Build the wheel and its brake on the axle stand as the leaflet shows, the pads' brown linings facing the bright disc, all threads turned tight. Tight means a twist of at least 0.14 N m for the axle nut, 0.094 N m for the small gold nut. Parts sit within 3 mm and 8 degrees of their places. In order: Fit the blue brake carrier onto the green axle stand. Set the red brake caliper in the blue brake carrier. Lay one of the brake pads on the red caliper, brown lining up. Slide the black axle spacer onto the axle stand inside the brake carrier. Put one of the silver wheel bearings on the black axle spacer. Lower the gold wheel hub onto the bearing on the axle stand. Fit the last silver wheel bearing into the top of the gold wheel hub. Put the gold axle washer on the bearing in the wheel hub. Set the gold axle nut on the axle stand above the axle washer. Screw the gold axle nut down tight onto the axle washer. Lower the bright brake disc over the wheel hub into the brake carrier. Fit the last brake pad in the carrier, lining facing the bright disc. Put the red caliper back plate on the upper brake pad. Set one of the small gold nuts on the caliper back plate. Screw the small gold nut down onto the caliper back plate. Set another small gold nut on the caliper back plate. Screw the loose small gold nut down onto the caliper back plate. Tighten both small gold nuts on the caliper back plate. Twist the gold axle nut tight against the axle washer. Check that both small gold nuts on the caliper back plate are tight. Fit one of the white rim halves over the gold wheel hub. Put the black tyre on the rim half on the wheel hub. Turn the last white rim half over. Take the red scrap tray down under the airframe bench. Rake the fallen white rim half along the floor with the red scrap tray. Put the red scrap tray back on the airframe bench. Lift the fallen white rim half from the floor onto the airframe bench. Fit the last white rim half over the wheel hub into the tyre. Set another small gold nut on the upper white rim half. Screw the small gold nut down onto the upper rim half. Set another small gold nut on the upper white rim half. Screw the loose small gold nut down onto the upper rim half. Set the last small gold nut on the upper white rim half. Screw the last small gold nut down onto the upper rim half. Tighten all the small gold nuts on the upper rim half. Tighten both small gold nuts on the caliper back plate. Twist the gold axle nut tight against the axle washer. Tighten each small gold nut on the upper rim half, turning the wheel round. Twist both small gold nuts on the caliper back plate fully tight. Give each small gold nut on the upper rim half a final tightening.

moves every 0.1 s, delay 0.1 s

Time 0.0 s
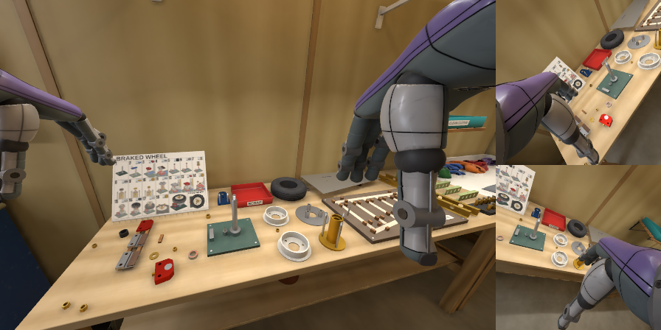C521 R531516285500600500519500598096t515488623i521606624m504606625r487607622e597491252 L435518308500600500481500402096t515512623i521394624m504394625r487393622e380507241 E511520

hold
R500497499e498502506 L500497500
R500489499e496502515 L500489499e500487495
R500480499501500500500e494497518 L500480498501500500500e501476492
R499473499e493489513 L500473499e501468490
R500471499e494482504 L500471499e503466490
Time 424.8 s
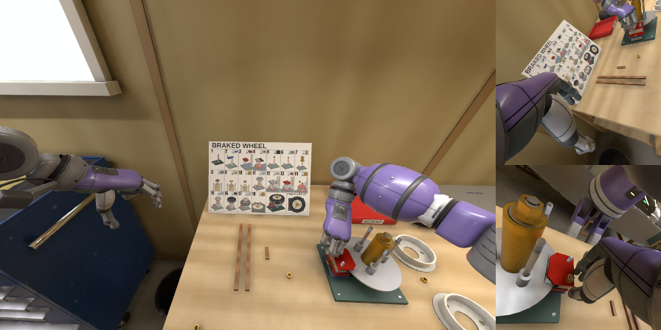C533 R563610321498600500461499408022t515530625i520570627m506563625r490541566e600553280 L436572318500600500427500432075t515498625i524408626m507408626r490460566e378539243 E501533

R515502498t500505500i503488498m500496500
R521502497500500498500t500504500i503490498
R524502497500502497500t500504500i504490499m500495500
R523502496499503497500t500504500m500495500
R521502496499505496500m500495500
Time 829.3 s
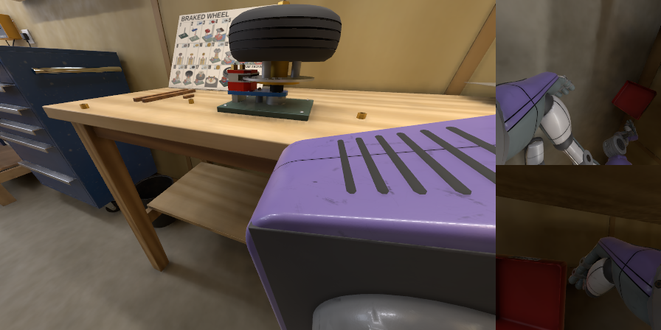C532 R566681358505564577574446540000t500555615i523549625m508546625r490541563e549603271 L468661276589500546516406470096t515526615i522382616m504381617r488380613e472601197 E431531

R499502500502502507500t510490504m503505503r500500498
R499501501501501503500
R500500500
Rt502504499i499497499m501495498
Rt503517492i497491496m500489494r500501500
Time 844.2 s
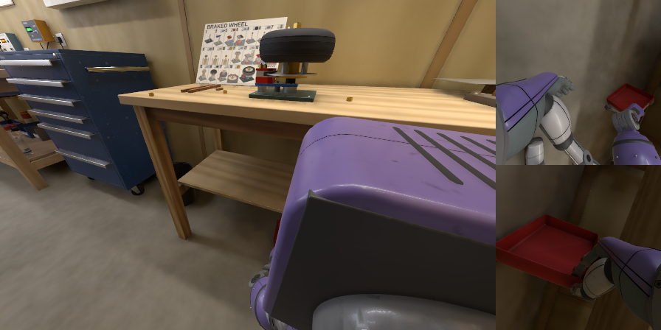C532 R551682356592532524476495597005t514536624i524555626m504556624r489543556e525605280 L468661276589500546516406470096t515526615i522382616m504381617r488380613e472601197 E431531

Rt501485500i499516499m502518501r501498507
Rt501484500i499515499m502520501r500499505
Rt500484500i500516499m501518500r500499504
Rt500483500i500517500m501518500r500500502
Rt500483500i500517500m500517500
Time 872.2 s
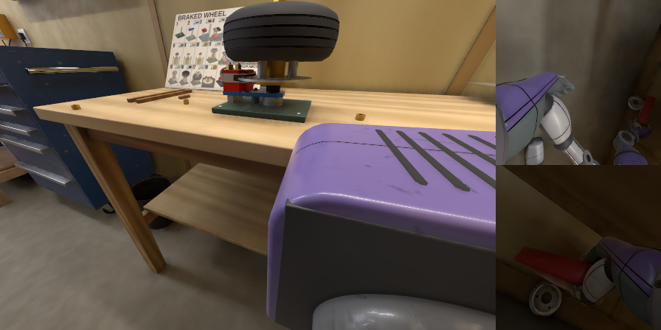C532 R569674373529563572528422556003t514533622i523552623m506549621r490544556e538604283 L468661276589500546516406470096t515526615i522382616m504381617r488380613e472601197 E431531

R500502501498500500500
hold
hold
hold
R500501500
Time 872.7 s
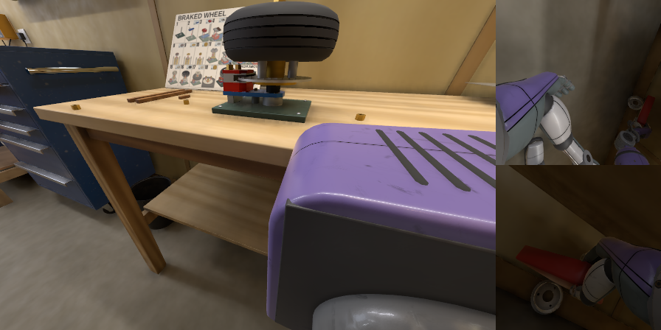C532 R569675373529564571528424558003t514533622i523552623m506550621r490544556e538604283 L468661276589500546516406470096t515526615i522382616m504381617r488380613e472601197 E431531

hold
hold
hold
hold
hold
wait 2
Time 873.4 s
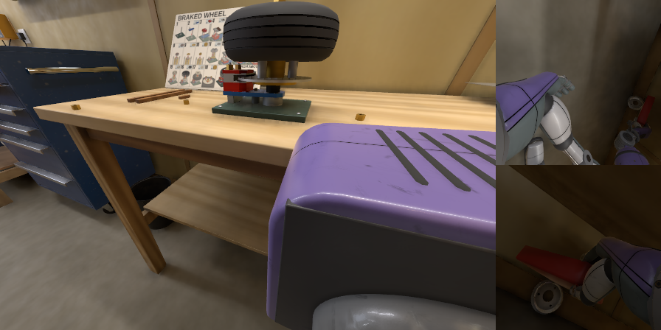C532 R569675373529564571528423558003t514533622i523552623m506550621r490544556e538604283 L468661276589500546516406470096t515526615i522382616m504381617r488380613e472601197 E431531

hold
Rt505530486i499495498m499482488
R499502497
R498503494
R497503492500500500500
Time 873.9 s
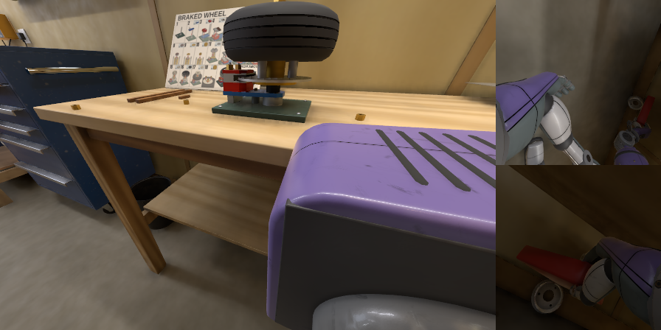C532 R569675372529564571528423558003t515533622i522552623m506550621r490544556e538604283 L468661276589500546516406470096t515526615i522382616m504381617r488380613e472601197 E431531

R497503492
R497504492
R498504492t504527489i500497500m499484490
R498504492t503520493i501501501m499487492r500500499
R497503491500500501500
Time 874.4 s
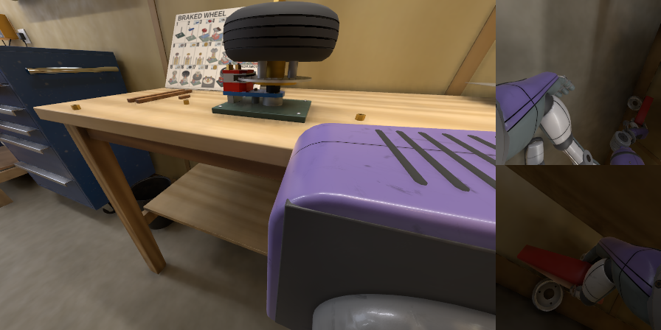C532 R567676368529563572527423557003t515533622i523553624m506550622r490544556e537605280 L468661276589500546516406470096t515526615i522382616m504381617r488380613e472601197 E431531

R494499486502500500500i500498499
R492495480504500499500m499486491
R491491476505500498500
R491489478506500497500m499488492r500500501
R494491486i499496499m500490495
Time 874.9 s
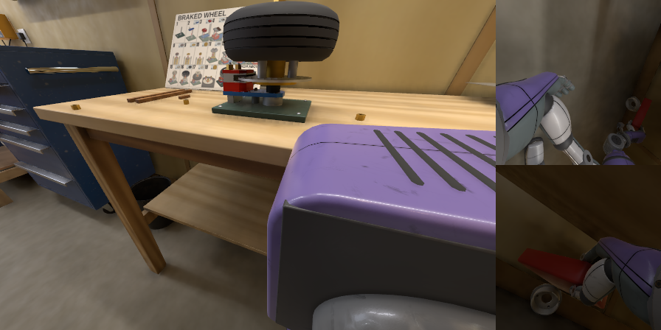C532 R564674359530559575526419553004t515533623i523555624m505548620r490544555e534606272 L468661276589500546516406470096t515526615i522382616m504381617r488380613e472601197 E431531

R497495495503500499500t503524490i499494498m500489494
Rt504528488i499492497m499488492
Rt504531486i498490497m500487492
R500499500i499492497m499486491
Ri499494498
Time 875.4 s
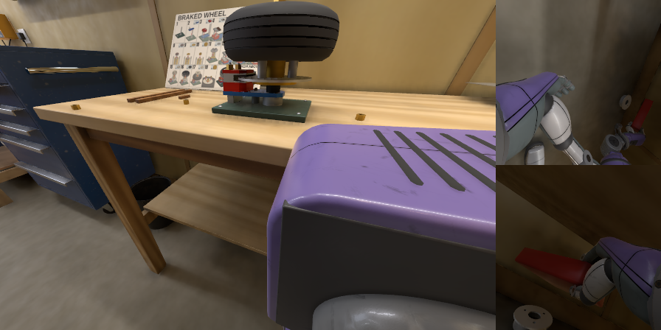C532 R563673357531556577525417550003t515533623i523553623m506548621r490544556e533606268 L468661276589500546516406470096t515526615i522382616m504381617r488380613e472601197 E431531

hold
hold
B500501500
B500506500
B501513500
B501521500
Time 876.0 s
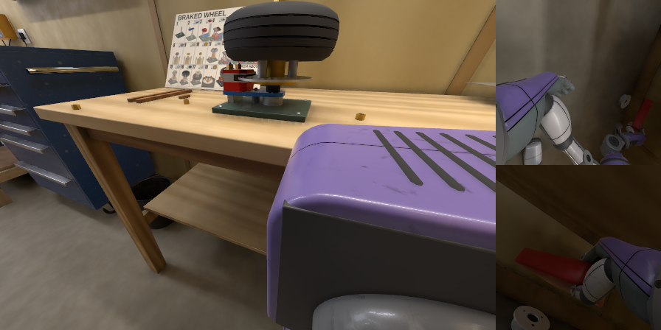C532 R563673356531556577525417550003t515533623i523553623m506548621r490544556e533606268 L468661276589500546516406470096t515526615i522382616m504381617r488380613e472601196 E431531

B501527500
B501532500
B502533500
B502534500
B501534500
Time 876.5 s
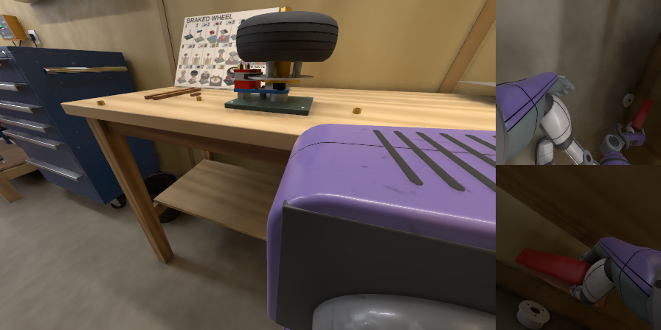C532 R563672357531556577525417550003t515533623i523553623m506548621r490544556e533606268 L468661276589500546516406470096t515526615i522382616m504381617r488380613e472601197 E431531

B501532499
B501528499
R500500500 B501523500
B501517500
B501509500
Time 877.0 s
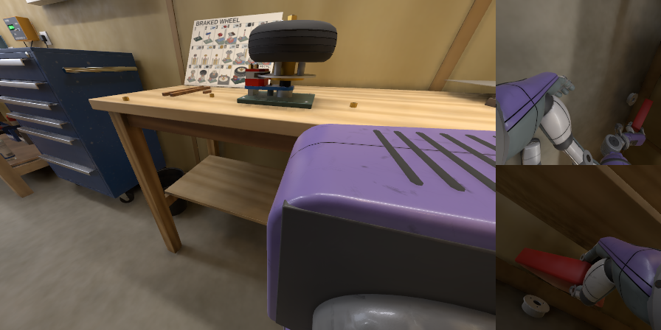C532 R563672357531556577525417550003t515533623i523553623m506548621r490544556e533606268 L468661276589500546516406470096t515526615i522382616m504381617r488380613e472601197 E431531

hold
hold
hold
hold
hold
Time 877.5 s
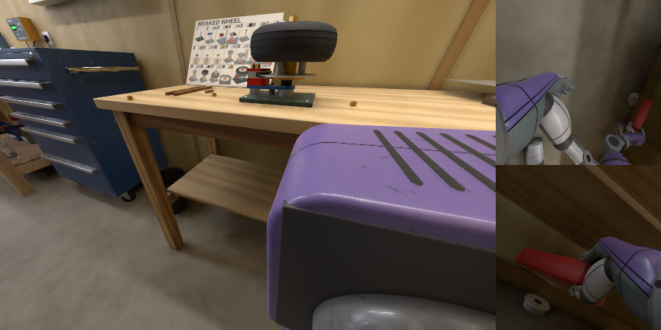C532 R563673357531556577525417550003t515533623i523553623m506548621r490544556e533606268 L468661276589500546516406470096t515526615i522382616m504381617r488380613e472601197 E431531

R504498512497500501500t503532486m499487492
R508496524492500503500e509499498
R510494531490500504500e514499500
R509495531490499504500e514499505
R509495532490499504500e512499511
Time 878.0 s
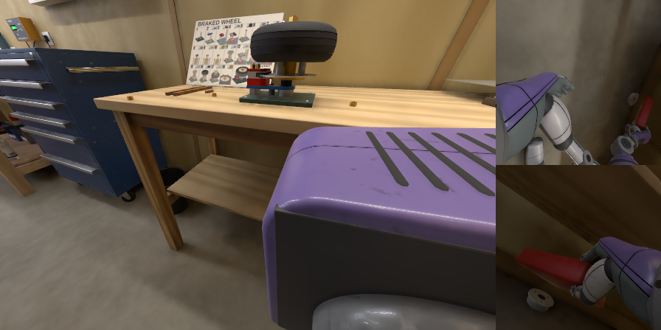C532 R566672366528565570529424559003t515533623i523553623m505548621r490544556e536606268 L468661276589500546516406470096t515526615i522382616m504381617r488380613e472601197 E431531

R510496532490499505500e509499515
R509496531490499504500e504499518
R510497530490500504500e500498522
R508500525492500503500
R507504520494500503500
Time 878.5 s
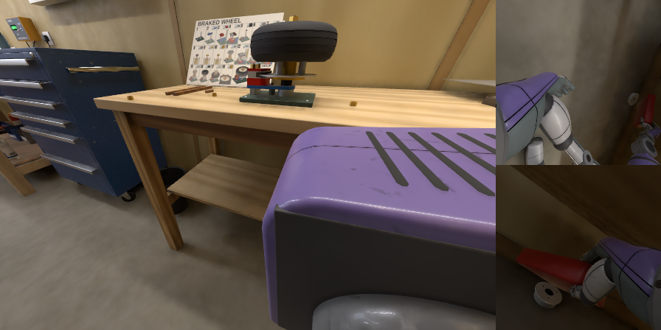C532 R571671382521580557533440572003t515533623i523553623m505548621r490544556e540605277 L468661276589500546516406470096t515526615i522382616m504381617r488380613e472601197 E431531

R506507516495500502500
R505508513495500502500
R503505506
R501502502t503532485i499493497m499488493
hold
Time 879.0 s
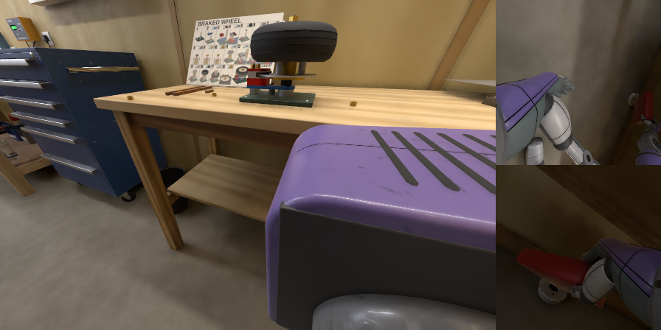C532 R573674388518585550535447577003t515533623i523553623m505548621r490544556e542603288 L468661276589500546516406470096t515526615i522382616m504381617r488380613e472601197 E431531

hold
R500502500i499495498m499487492
R500505500
R500506500
R500506500
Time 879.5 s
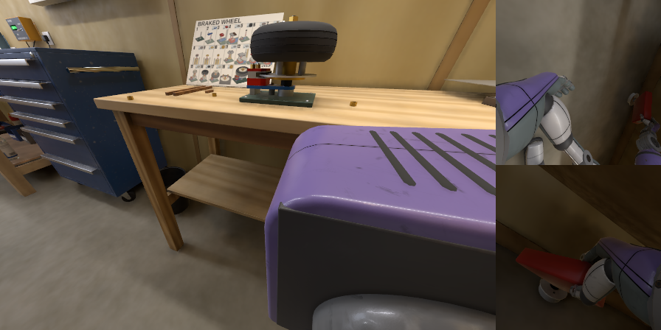C532 R573676388519585550535447577002t515533622i523552623m505548621r490544556e542602289 L468661276589500546516406470096t515526615i522382616m504381617r488380613e472601197 E431531

R500506500500500500500m499488493
R500506500
R500506500
R499507499i499495499m498486492
R499505497499500500500
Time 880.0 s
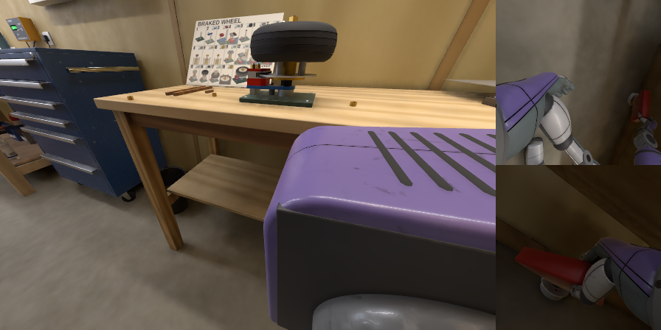C532 R573679388519584550535446577002t515533622i523552622m506549621r490544556e544601293 L468661276589500546516406470096t515526615i522382616m504381617r488380613e472601197 E431531

R497504494
R496503491
R495502489
R495500487498500501500
R496500487
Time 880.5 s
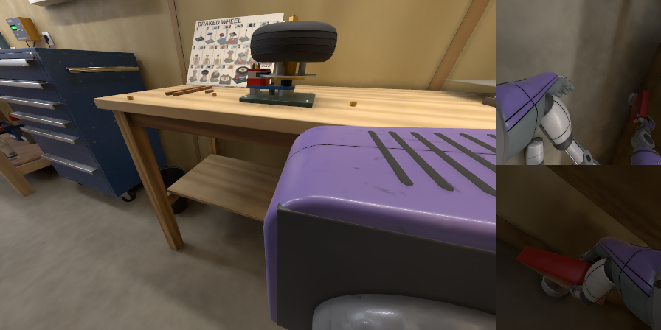C532 R571680385519584550535446577003t515533622i523552623m506550621r490544556e543602291 L468661276589500546516406470096t515526615i522382616m504381617r488380613e472601197 E431531

R495500487
R495500488498500501500
R495500487
R496500488498500501500
R496500488
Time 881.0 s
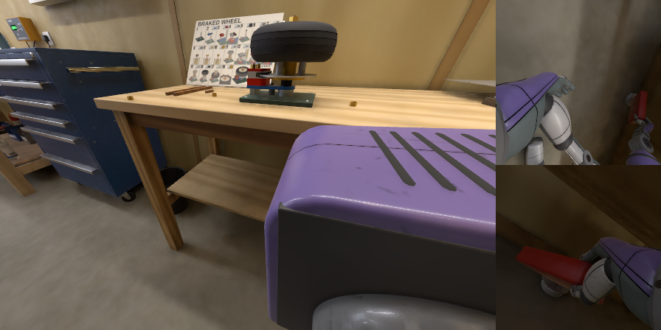C532 R569680378519585549535447577003t515533622i523552623m506550621r490544556e539604281 L468661276589500546516406470096t515526615i522382616m504381617r488380613e472601197 E431531

R495500489498500501500
R497501493
R499501497
hold
hold
